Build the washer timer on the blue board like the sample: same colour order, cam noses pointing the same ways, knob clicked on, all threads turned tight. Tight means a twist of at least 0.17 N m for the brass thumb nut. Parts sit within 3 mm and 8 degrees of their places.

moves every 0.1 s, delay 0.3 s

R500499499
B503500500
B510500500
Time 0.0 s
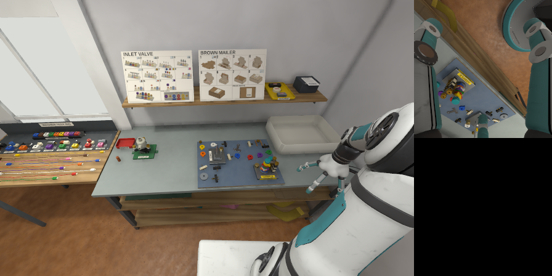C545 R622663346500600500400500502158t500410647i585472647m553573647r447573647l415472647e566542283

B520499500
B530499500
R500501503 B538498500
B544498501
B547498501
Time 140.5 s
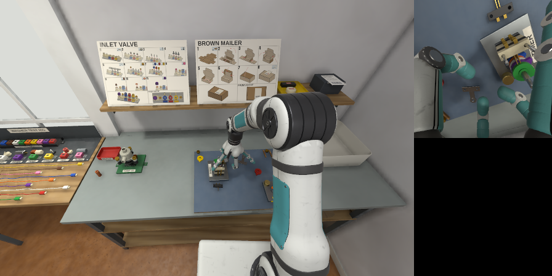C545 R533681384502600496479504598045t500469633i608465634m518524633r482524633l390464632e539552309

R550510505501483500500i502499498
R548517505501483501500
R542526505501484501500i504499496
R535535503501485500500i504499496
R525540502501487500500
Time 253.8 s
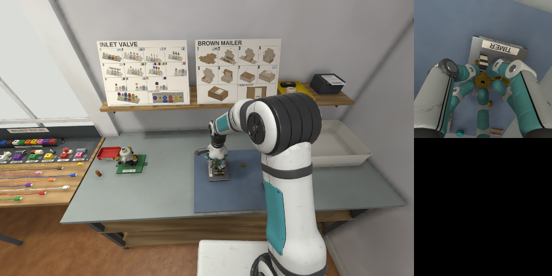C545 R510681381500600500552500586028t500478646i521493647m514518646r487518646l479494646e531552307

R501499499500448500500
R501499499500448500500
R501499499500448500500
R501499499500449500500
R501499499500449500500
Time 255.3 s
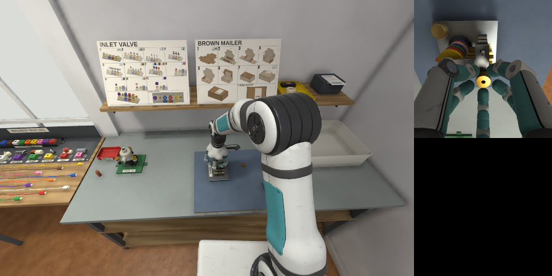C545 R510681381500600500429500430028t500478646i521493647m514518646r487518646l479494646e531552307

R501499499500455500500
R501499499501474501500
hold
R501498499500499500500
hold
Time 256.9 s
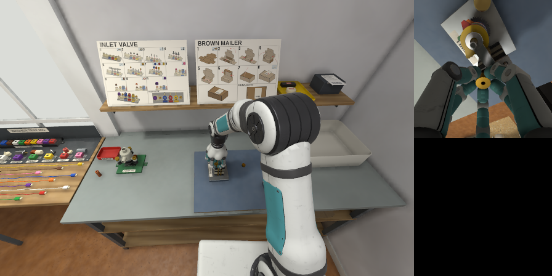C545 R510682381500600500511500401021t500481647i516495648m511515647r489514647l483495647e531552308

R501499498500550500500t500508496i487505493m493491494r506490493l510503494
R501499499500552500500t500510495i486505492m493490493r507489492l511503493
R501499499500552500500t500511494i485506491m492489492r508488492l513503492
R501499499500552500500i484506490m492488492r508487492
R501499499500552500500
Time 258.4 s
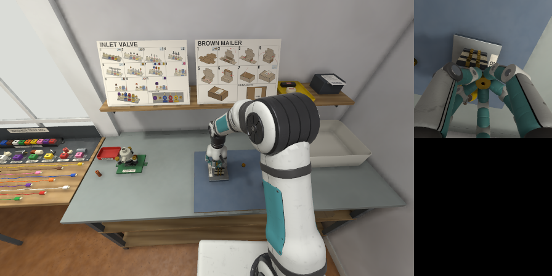C545 R510682381501600500426501568017t500484646i515495647m509514646r491514646l485495646e531552308

R501499499500551500500
R501499500500551500500
R501499499500552500500t500512494r507487492l513503493
R501499499501552500500
R501499499501552500500
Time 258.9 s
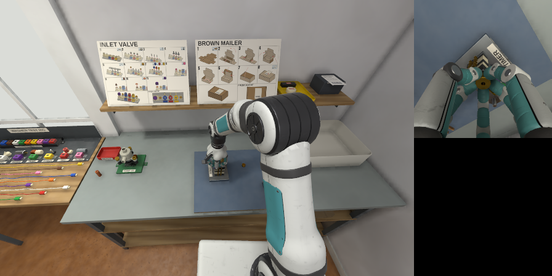C545 R510682381500600500513500599017t500484646i515495647m509514646r491514646l485495646e531552308

R501499499500552500500
R501499499500552500500
R501499499500552500500
R501499499500551500500
R501499499500551500500
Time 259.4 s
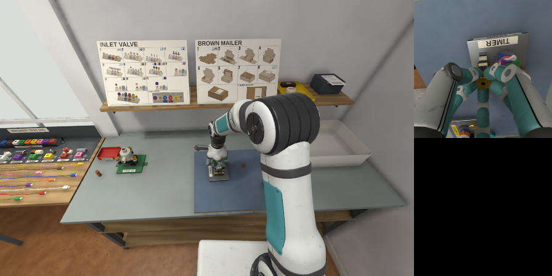C545 R510682381500600500589500545017t500484646i515495647m509514646r490514646l485495646e531552308

R501499499500552500500
R501499499500552500500
R501499499500552500500
R501499498500545500500
R501499498500526500500
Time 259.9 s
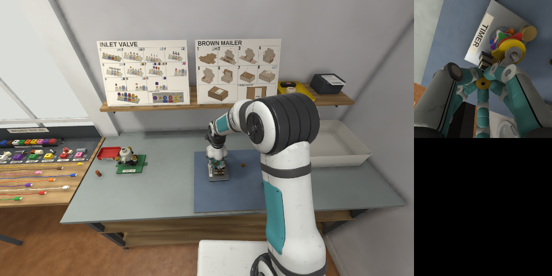C545 R510682381500600500588500453017t500484646i515495647m509514646r490514646l485495646e531552308

Rt499512493i484507490m494488493r507487492l512504493
R501499499500501500500i485506491m494489494r506488493l511504494
Rt499512494
Rt499508496i490504494m496492496r504492496l507503496
R501498498t500502499i497501499m499498499r501498499l502500499
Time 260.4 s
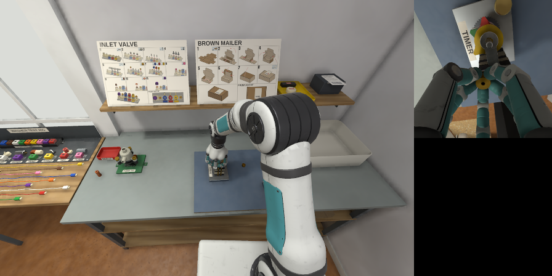C545 R510682381500600500544500410017t500484646i515495647m509514646r490514646l485495646e531552308

Rt500499500i501500500m500500499r500500499l500499500
R501497498r500500499l500499500
R501497499500494500500t500499500m500500499r499500500l499500500
R501497499500475500500i500500499m501501500r499501500
R501498499500457500500t500497499i503499499m503503500r498503500l496499499
R501499499500449500500m503503500l496499499
R501499499500448500500i503498499m501502500r499502500
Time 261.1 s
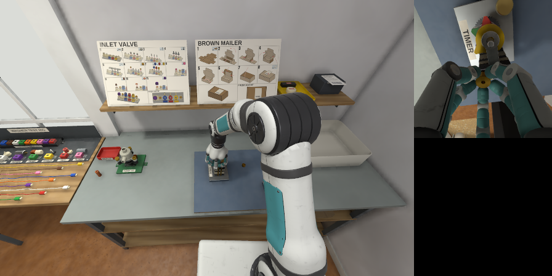C545 R510682381500600500552500414021t500481647i517495647m510516646r489515646l483494646e531552307

R501499499500448500500i502499500m500500501l499500500
R501499500500448501500
R501499499500449501500m500499500l500500501
R501499499500449500500t500499500m501500500r499501500
R501499499501448500500
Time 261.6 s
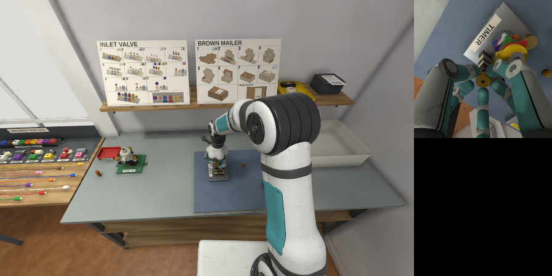C545 R510682381500600499600500501027t500479646i521493646m512518647r488517646l479493646e531552307

R501499499500448501500
R501499499500449500500
R501499499500449500500
R501499499500448500500
R501499499500448500500
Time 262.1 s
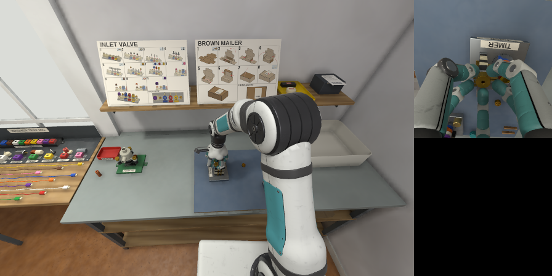C545 R510682381500600500564500577029t500478646i521493646m513518647r487518646l479493646e531552307

R501499499500448500500
R501499499500448500500
R501499499500449500500
R501499499500449500500
R501499499500448500500
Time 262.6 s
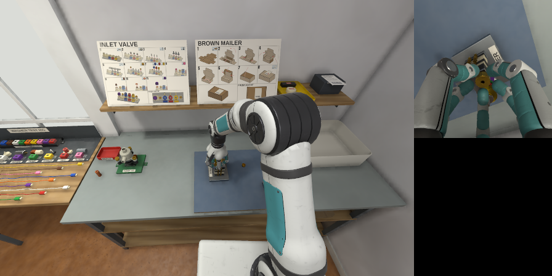C545 R510682381500600500464500593029t500478646i521493646m513518647r487518646l479493646e531552307

R501499499500448500500
R501499499500448500500
R501499499500448500500
R501499499500449500500
R501499499500449500500
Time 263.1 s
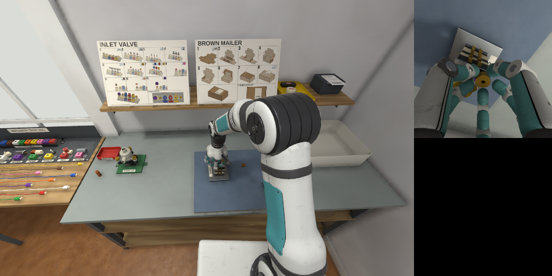C545 R510682381500600500406500533029t500478646i521493646m513518647r487518646l479493646e531552307

R501499499500448500500
R501499499500448500500
R501499499500448500500
R501499498500449500500
R501499498500449501500
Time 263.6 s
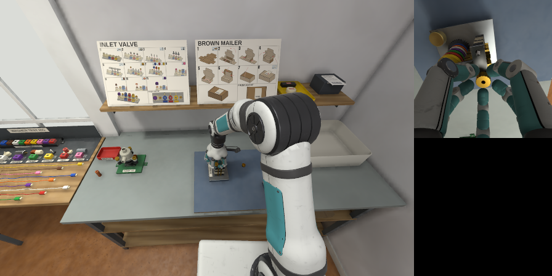C545 R510682381500600500419500442029t500478646i521493646m513518647r487518646l479493646e531552307

R501498499500448501500
R501498499500458500500
R501499499500478500500
hold
hold
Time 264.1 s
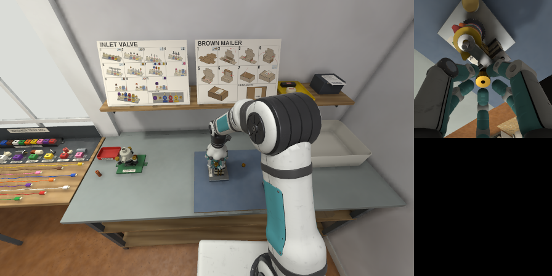C545 R510682381500600500500500400029t500478646i521493646m513518647r487518646l479493646e531552307

hold
R501500499t500502500i497501500m498497500r501498500l503501500
R501501499t500504500i496501500m497496500r502497500l504502500
Ri495501500m497496500l505502500
R501500499t500504500i495502500m497495500r503497500l505502500
Rt500504501i499500500m497495500r503497501l505502500
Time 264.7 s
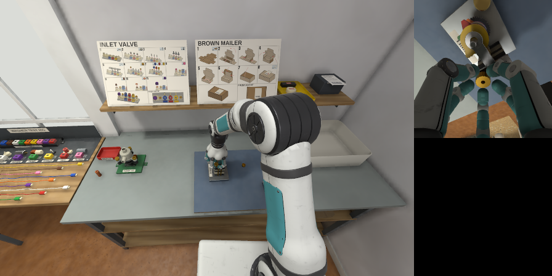C545 R510682381500600500511500401025t500479646i519494647m512516647r487517646l481494647e531552308

Rt500504500m500499499r503496500l500500499
Rt500501499i497501498m498497498r501499499l503501498
R501500499500503500500t500504497i490503495m494492495r504494496l509503495
R501500499500521500500t500508495i485505492m490487492r507490492l515504492
R501499499501541500500t500510494i483506491m489485490r509488491l517505491
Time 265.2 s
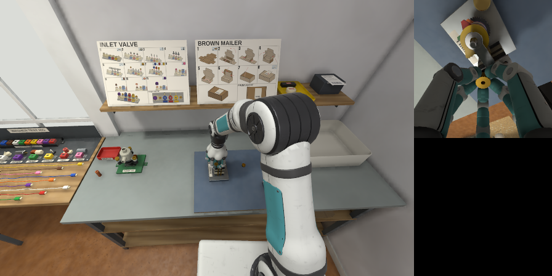C545 R510682381500600500511500401019t500483647i518494647m510514648r490514648l483495647e531552308

R501499499501550500500
R501499499500551500500m490487491l516504491
R501499499500552500500
R501499499500552500500l517503491
R501499499500552500500
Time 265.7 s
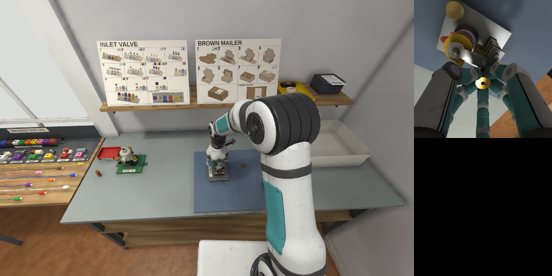C545 R510682381500600500454500411016t500484646i516494647m510513647r490513646l484496647e531552308

R501499499500552500500
R501499499500552500500
R501499499500552500500
R501499499500551500500
R501499499500551500500
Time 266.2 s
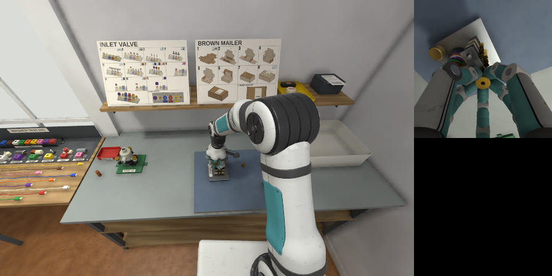C545 R510682381500600500400500498016t500484646i516494647m510513647r490513646l484496647e531552308

R501499499500552500500
R501499499500552500500
R501499499501552500500
R501499499501552500500
R501499499500552500500m489487491r508490493l517502491
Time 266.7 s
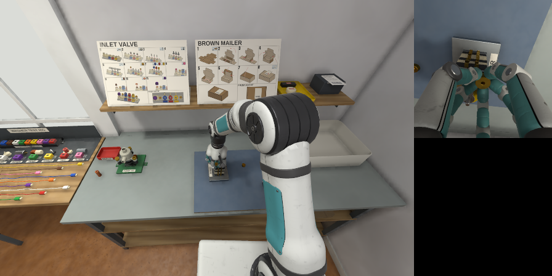C545 R510683381500600500433501574016t500484646i516494647m510513647r490513646l484496647e531552308

R501499499500552500500
R501499499500551500500
R501499499500551500500
R501499499500552500500
R501499499501552500500
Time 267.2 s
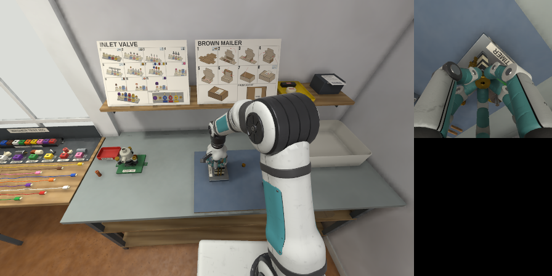C545 R510683381500600500523500597016t500484646i516494647m509513647r490513646l484495647e531552308

R501499499501552500500
R501499499500552500500
R501499499500552500500
R501499499500552500500
R501499499500551500500
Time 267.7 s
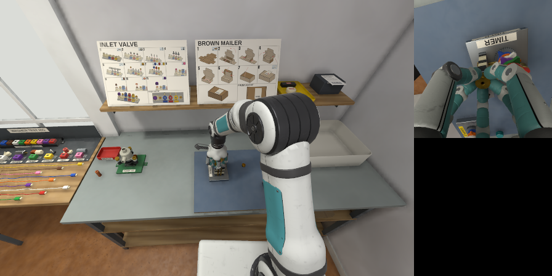C545 R510683381500600500593500537016t500484646i516494647m509513647r490513646l484495647e531552308

R501499499500551500500
R501499499501552500500
R501499499501552500500
R501499499500545500500
R501499499500526500500
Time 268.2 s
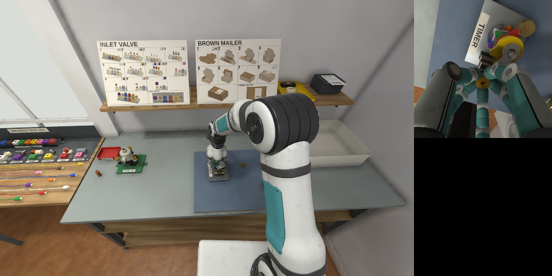C545 R510683381500600500577500437016t500484646i516494647m509513647r490513646l484495647e531552308

R501499499500509500500
hold
hold
R501498499t500506497i490504494m493491494r506494495l512501494
Rt500501499i497501499m498498499r502498499l503500499
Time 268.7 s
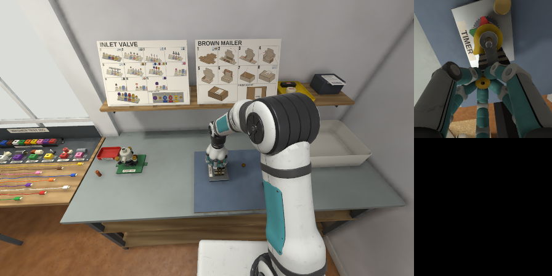C545 R510683381500600500544500410016t500484646i516494647m509513647r490513646l484495647e531552308

R501497499t500499500i501500500m500501500r500501500l499500500
R501496499500496500500
R501497499500479500500t500499499m500500499r500500499l500500499
R501498499500460500500i501500499m501500499r500501499l500500499
R501499499500450501500t500497500i503499500m502502500r498502500l497499500
R501499499500448501500t500497500i503499500m503503500r498503500
R501499499500448500500t500498500r499501500
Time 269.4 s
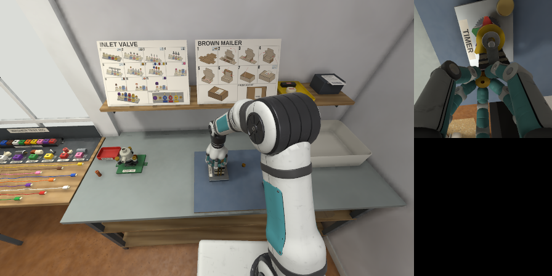C545 R510682381500600500556500417020t500482646i518494647m510515647r489515646l483495647e531552307

R501499499500448500500i502499500m502503500r500501500l498499500
R501499499500449500500t500500501m501501500
R501499499500449501500i501500500r500501501
R501499499500448501500
R501499499500448500500
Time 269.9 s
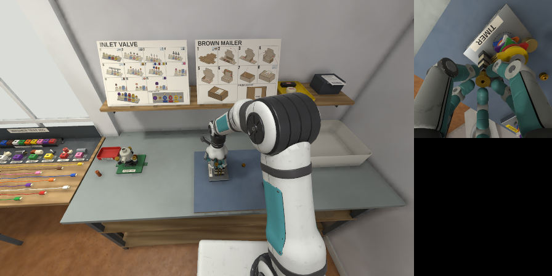C545 R510682381500600500600500497027t500479645i520493647m513518647r487517646l480493647e531552307

R501499499500448500500t500499500
R501499499500449500500
R501499499500449500500
R501499499500448500500
R501499499500448501500
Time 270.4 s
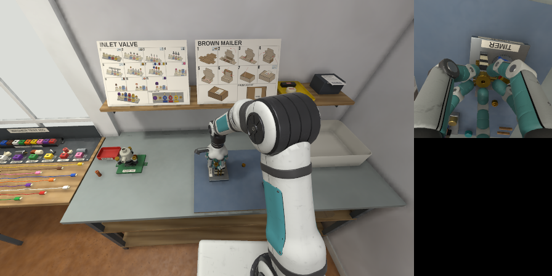C545 R510682381500600500552500586028t500478647i521493647m513518647r487518647l479493647e531552307

R501499499500448501500
R501499499500448500500
R501499499500449500500
R501499499500449500500
R501499499500448500500
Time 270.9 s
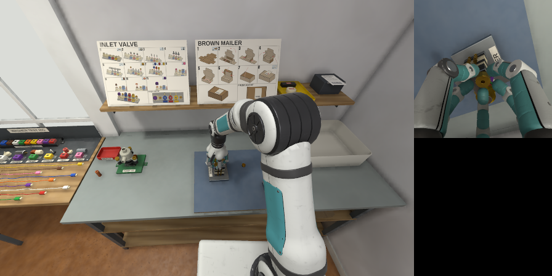C545 R510682381500600500468500595029t500477647i521493647m513518647r487518647l479493647e531552307

R501499499500448500500
R501499499500448500500
R501499499500449500500
R501499499500449500500
R501499499500448501500
